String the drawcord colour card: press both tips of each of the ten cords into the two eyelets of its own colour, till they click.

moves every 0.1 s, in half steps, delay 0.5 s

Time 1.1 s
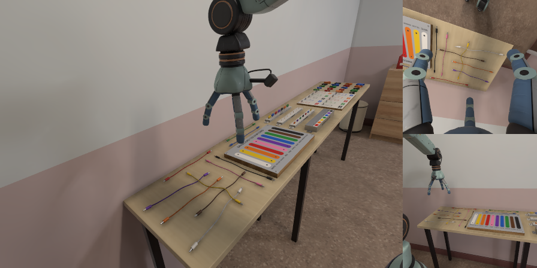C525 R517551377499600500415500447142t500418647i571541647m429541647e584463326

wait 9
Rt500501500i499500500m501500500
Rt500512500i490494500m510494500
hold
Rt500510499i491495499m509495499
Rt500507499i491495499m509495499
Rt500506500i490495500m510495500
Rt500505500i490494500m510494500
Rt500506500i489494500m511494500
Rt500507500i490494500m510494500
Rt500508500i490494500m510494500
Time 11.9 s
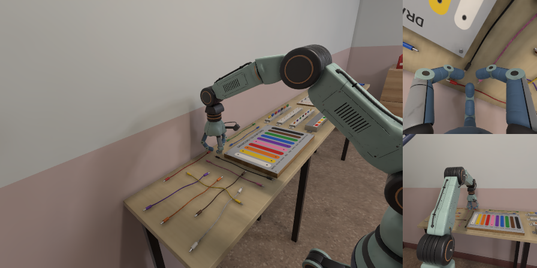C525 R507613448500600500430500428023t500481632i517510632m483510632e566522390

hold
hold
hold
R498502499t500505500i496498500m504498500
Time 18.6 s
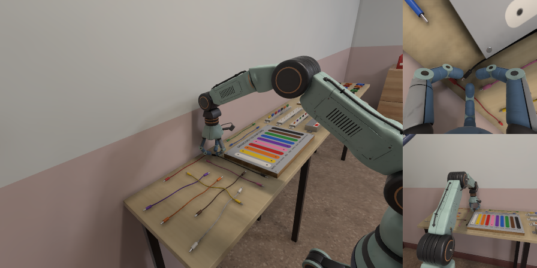C525 R504618453499600500462499408026t500478633i518510632m481511633e563529394

R506494499489586524500
R507492497485586523500
R508492498482586524500
R508494498481586526500
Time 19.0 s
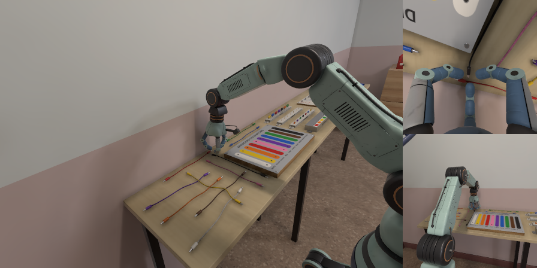C525 R505614453486599504416491446025t500479633i518510632m482511633e568522391

R508494498478584526500
R508494498474582528500
R510496499471580529500
R513496499468578530500
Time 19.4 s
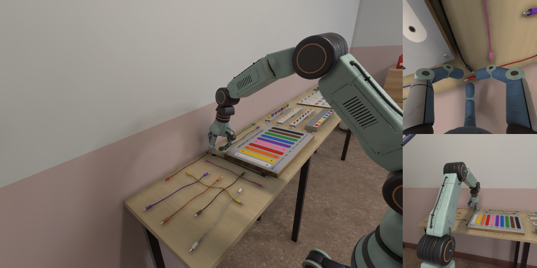C525 R506612453473596508404472509025t500479633i518510632m482511633e573516388

R514498497467576528500
R511500498472560525500
R506500499485528512500
R501500498496508502500
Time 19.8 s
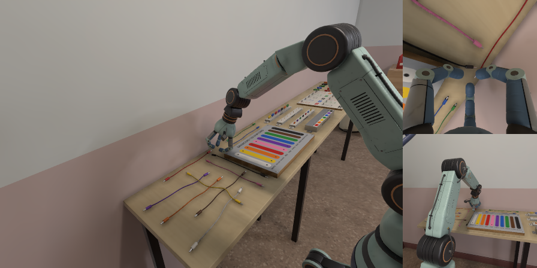C525 R508611453460591513438462568025t500479633i518510632m482511633e578511385

hold
R500500500
R493504503500502500500t500502499i498499499m502498499
R482516505500510500500t500508495i490494494m510494493
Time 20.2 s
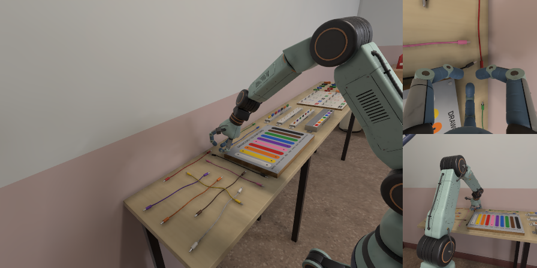C525 R510610452450585516485473595025t500479633i518510632m482511633e582508383

R473528508500516500500t500503498i496498498m504497497
R467538510502520501500t500508496i489494493m511494493
R473538508502520501500t500499501i500500501m500500501
R486532503t500497503i505503504m495503504
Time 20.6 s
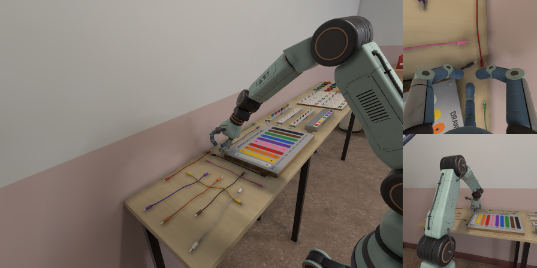C525 R510610453450585516486474595025t500479633i518510632m482511633e582508383

R497520501
Rt500498502
R500502500500500500500
hold
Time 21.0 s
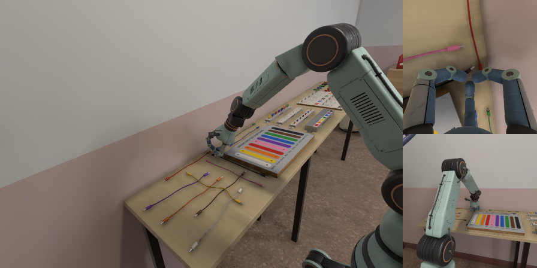C525 R504617454452585523498473596006t500487629i509505627m491505627e578511385

Rt500499501m499500501
Rt500505501i496498500m503498501
hold
Rt500505500i496497500m504497500
Rt500505500i496497500m504497500
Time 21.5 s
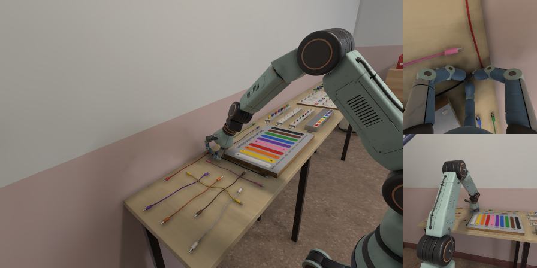C525 R503620455453585524501473596018t500483632i515509632m486509632e576513387

Rt500504500i496497500m504497500
Rt500499500i496498500m500499500
Ri496498500m499499499
Rt500503498i499499499m503497498
R500502500t500506497i496498497m506496496
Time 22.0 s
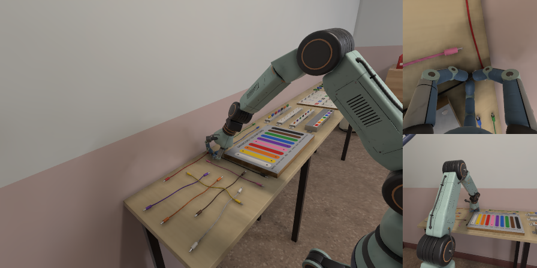C525 R503620455453585524502473596010t500488633i512507632m488507633e576513387

hold
Rt500506497m506495495
Rm506494495
Ri499500500
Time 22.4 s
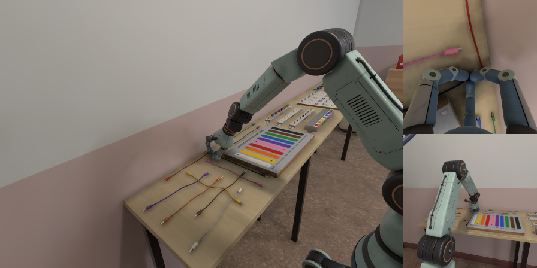C525 R503620455453585524502473596007t500488633i508504632m489507633e576513387

hold
hold
Rt500504497i502501502m504494496
hold
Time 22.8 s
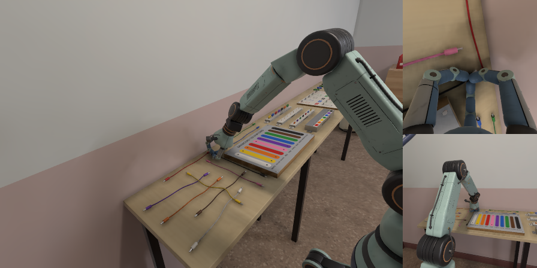C525 R503620455453585524501473596004t500490633i506503630m490508633e576513387

hold
R500494500t500505496i500500501m505493495
R500486500t500506496i498499500m507492494
R500476500t500506495
R500470500
R500464500m507493493
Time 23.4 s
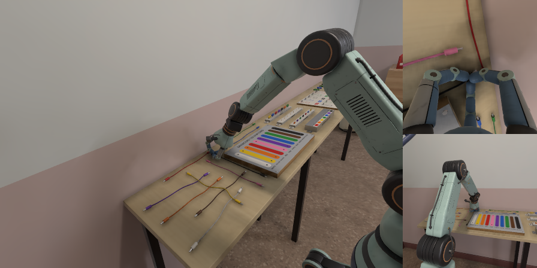C525 R503620455453585524501473596004t500490633i507504631m490508633e576513387

R500458500
R505456496496506502500
R514454490492512504500
R521438483485522509500
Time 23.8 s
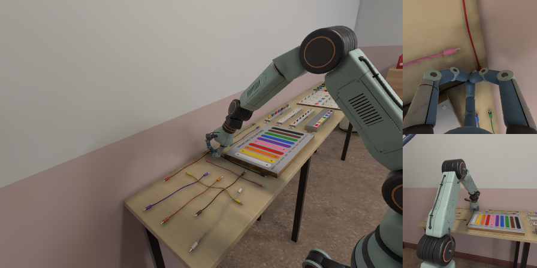C525 R503616455453585524501473596004t500490633i506504631m490507633e577512385

R527420477476532511500
R533406476470542513500
R537400474463550516500t500508494m508492492
R541400467457556517500m509492491
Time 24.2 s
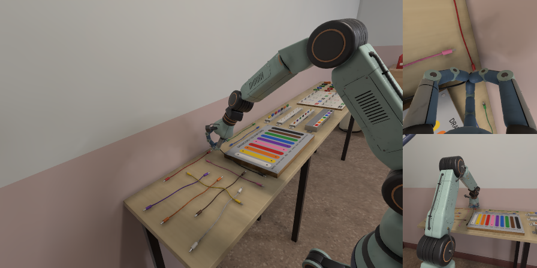C525 R504606454452585524506476597004t500490633i506504631m490507633e581508381

R548406464453560517500t500509493i498498500m510491491
R560422453450562517500
R574444443448564516500m510491490
R586468439446566517500i498499500
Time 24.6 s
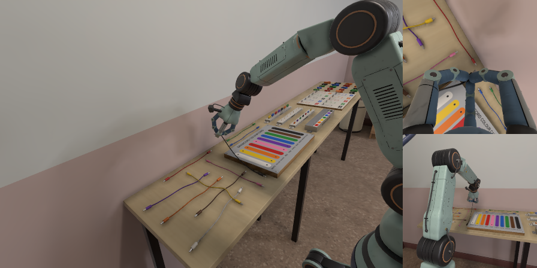C525 R510589449450584521532495595004t500490633i506504631m490507633e588502374

R595490447442568515500
R604502477442568512500
R607506513441566509500
R598508548441564509500
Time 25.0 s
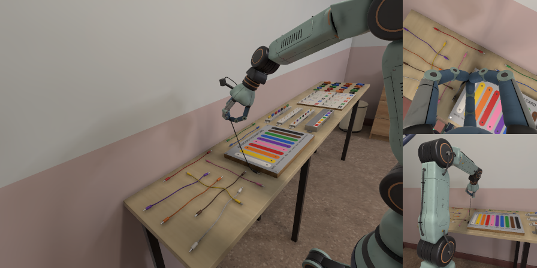C525 R524569438446583514571536561003t500490633i506503631m490507633e601494357

R591508570442562507500
R589508580445560504500
R586508581447558504500
R584510580450554503500
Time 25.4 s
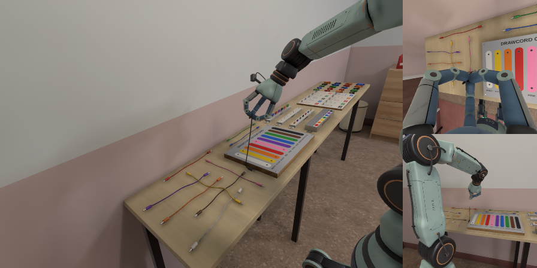C525 R543568431442581508582557508003t500490633i506504631m490507633e605492347

R584512580453550502500
R586524576458544501500
R586538566464538500500
R581554556478524500500
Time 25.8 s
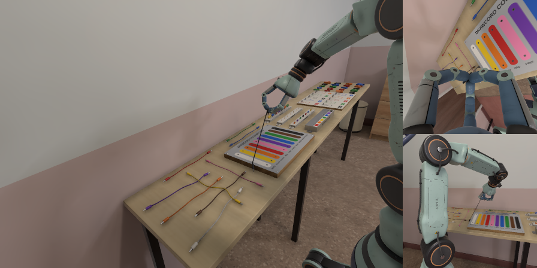C525 R565569448439579500564549442003t500490633i506504631m490507633e601495364

R576568548491510499500t500510492m511491489
R573578541
R571582535t500509493i499499501m509492491
R564582530t500508493i500500501
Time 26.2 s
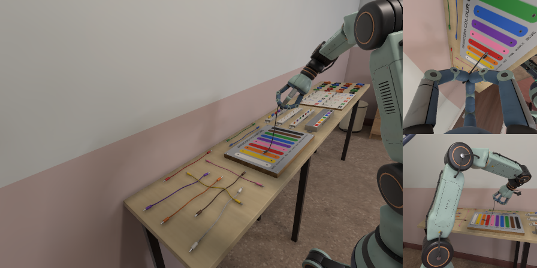C525 R582573462437578495542529414003t500490633i506504631m490507633e605500380

R554576526t500507494m508493492
R543566521
R532556517
R521542512
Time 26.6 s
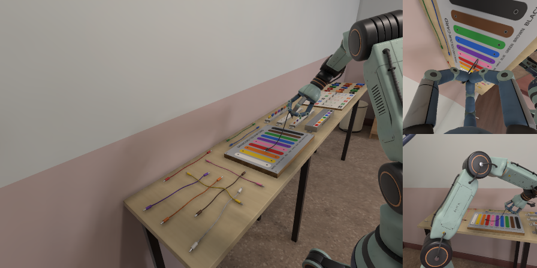C525 R599588472437577494535522409003t500490633i506504631m490507633e613508396

R513528509
R507514504
hold
hold
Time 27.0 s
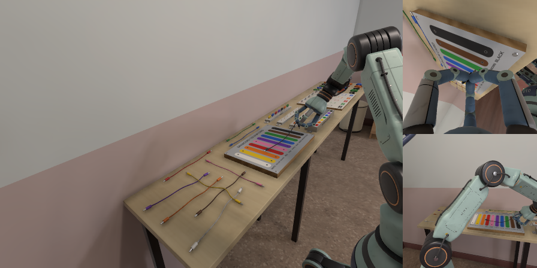C525 R610604477437577494535522409003t500490633i506504631m490507633e620517407

hold
hold
hold
hold
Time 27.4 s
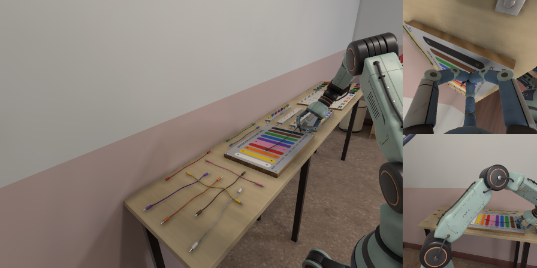C525 R613609479437577495535522409003t500490633i506504631m490507633e622521410

hold
hold
hold
hold
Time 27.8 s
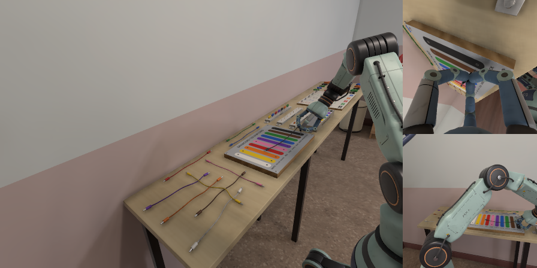C525 R612609479437577495535522409003t500490633i506504631m490507633e622521410

hold
hold
hold
hold
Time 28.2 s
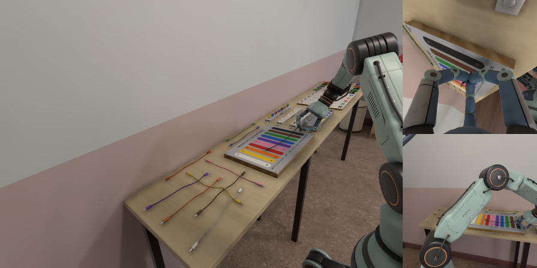C525 R612609479437577495535522409003t500490633i506504631m490507633e622521410

hold
hold
hold
hold
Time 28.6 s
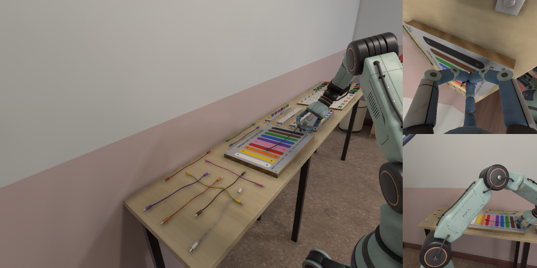C525 R612609479437577495535522409003t500490633i506504631m490507633e622521410

hold
hold
hold
hold
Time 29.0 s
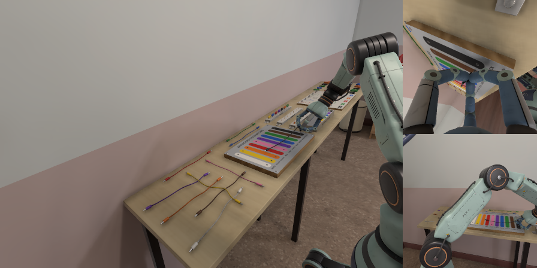C525 R612609479437577495535522409003t500490633i506504631m490507633e622521410

R504506498509500497500
R507512497518500495500
R505512496513500494500
R503512499
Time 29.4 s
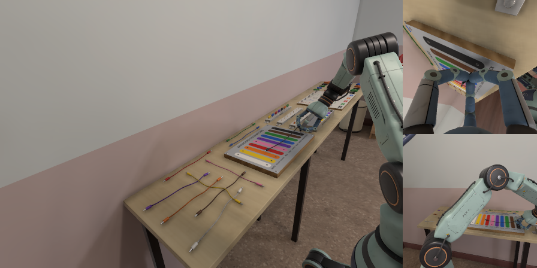C525 R612609479437577495535522409003t500490633i506504631m490507633e622521410

hold
hold
Rt500508493i500499501m509492491
Rt500507494i500500501m508493492
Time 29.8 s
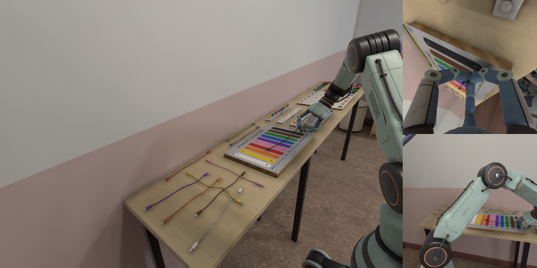C525 R613611478439579501535528411003t500490633i506504631m490507633e622519408

hold
hold
R500498500
R499496502
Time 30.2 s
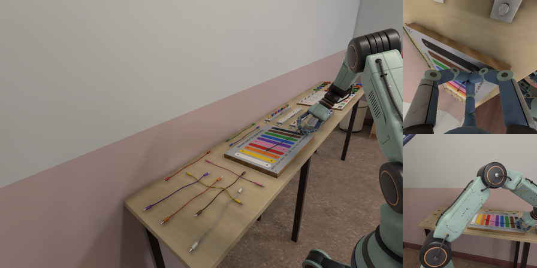C525 R614612479440580501536529411003t500490633i506504630m490507633e621519408

R495496504502500501500
R493498507504500501500
R495502504503500499500
R497504501
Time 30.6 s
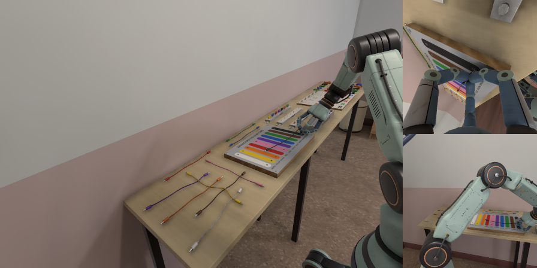C525 R614612479440580501536529411003t500490633i506504630m490507633e621519408

R500504500
R500504500
R500504500
R500502500
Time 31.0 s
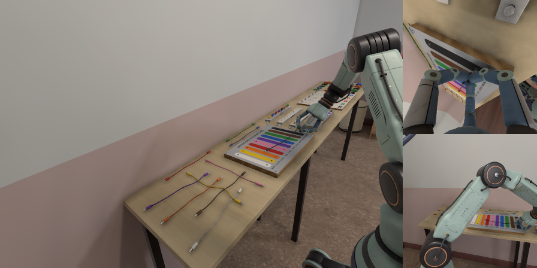C525 R613611480440580503536530412003t500490633i506504630m490507633e621519408

hold
hold
R503500499501500498500
R504500501499500497500
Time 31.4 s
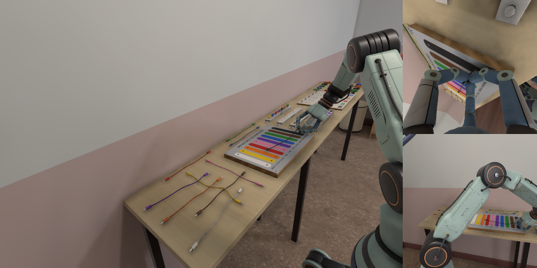C525 R612612480440580503536530412003t500490633i506504630m490507633e621519408

R507500500
R507500500
R506502502
R504502501501500498500t500508494i499499500m510492491
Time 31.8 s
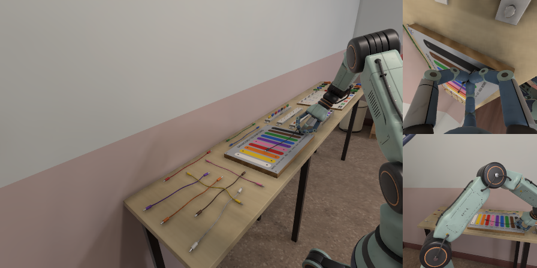C525 R613612480440580503536530412003t500490633i506504630m490507633e621519408

R502502501501500496500t500509493i498498499m511491490
R502502501500500493500i497498499
R501504498499500490500
R501504496499500490500
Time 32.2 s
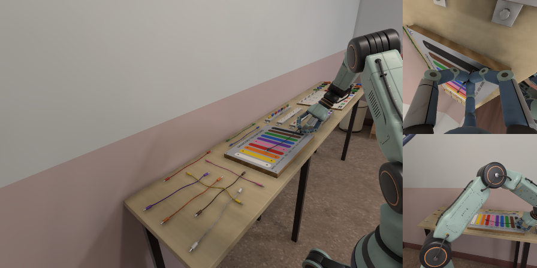C525 R614612480441580503536530412004t500490633i506504631m490507633e621519408

R499504497500500493500
R498504499500500493500
R499504502500500493500
R498502503499500494500
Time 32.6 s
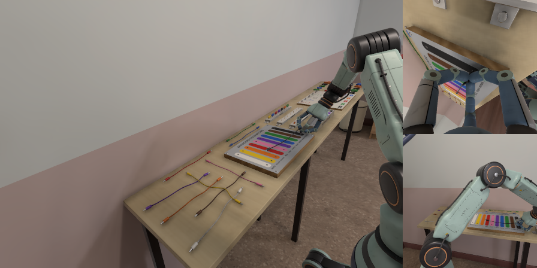C525 R614612480444583503537528412004t500490633i506504632m490507633e621518408

R501502503499500494500
R502504501499500494500
R500504500501500496500
hold
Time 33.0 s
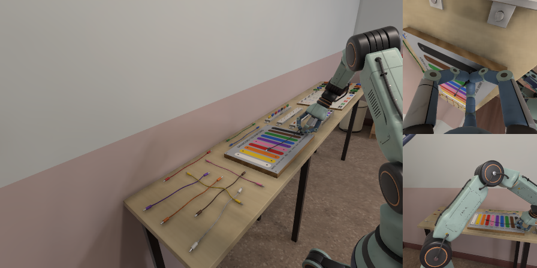C525 R614613479449586503539526412004t500490633i506504632m490508633e619517406

hold
R500500500
hold
hold
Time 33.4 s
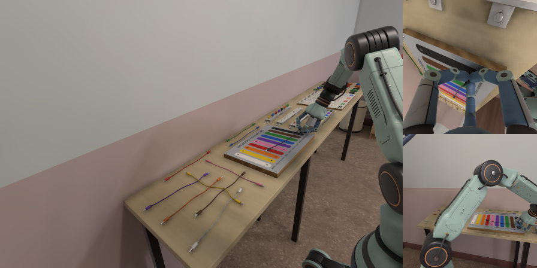C525 R614613479452588502540524411004t500490633i506504632m490508633e618517406

Ri499499499m510490490
Rt500508494m509492492
Rt500503498i499500500m504496497
Rt500499500i501500500m499500500
Rt500497500i503501500m498501500
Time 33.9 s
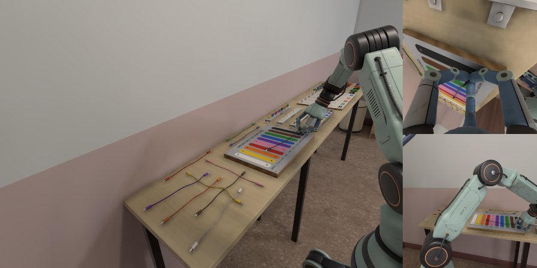C525 R614613479452588502540524411004t500490633i506504632m490508633e618517406

Rt500495500i505503500m496502500
Rt500492500i509505501m493503500
Rt500494500
Rt500497500m498500500
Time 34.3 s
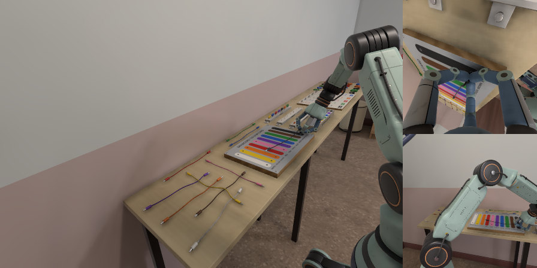C525 R614613479452588502540524411004t500490633i506504632m490508633e618517406

hold
R497500501501490484500i503502501
R496498499505476467500
R493494500506470458500
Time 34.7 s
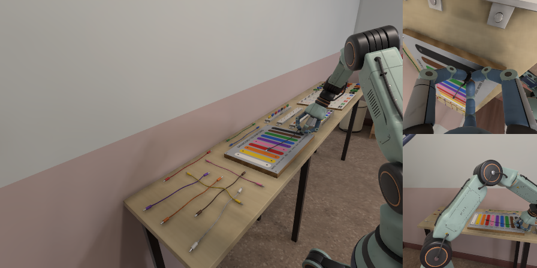C525 R614613479452588502540524411017t500483633i512507632m485510633e618517406

R493492500505470456500i500501500
R493492500505470456500i499500500
R493492500506470458500
R494496501504480472500
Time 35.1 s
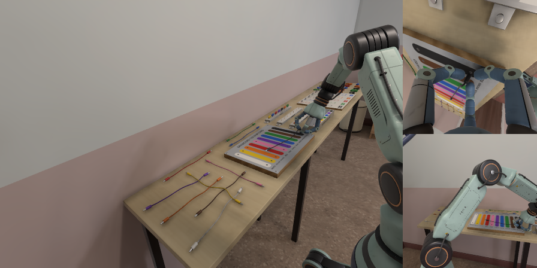C525 R614613479459591501546521414021t500481633i516509633m484510633e617516406

hold
hold
R500500500500500500500
Rt500504500i497498500m503498500
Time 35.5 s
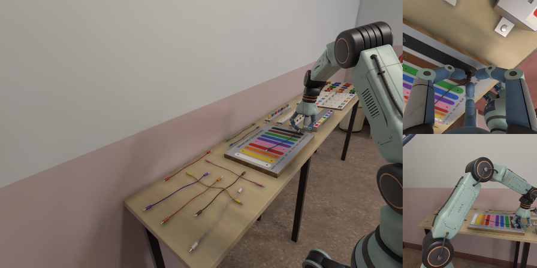C525 R614612479491600499569506428021t500481633i516510633m484510633e608514402

R500500500t500505500i496497500m504497500
R502500501t500505500i496497500m504497500
Rt500504500i495497500m505497500
Rt500504500i495497500m505497500
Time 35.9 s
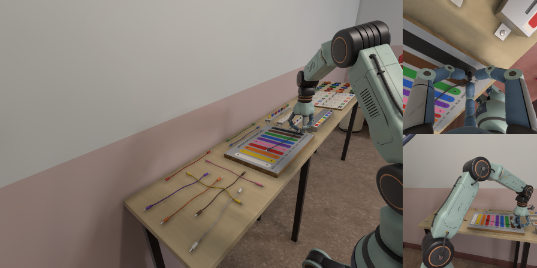C525 R613611480500600500573500432021t500481633i516509633m484510633e605513401

Rt500504500i495497500m505497500
Rt500505500i497499500m501500500
R501504498t500506496i491495494m508495494
R499508497t500513490i482490484m518490484
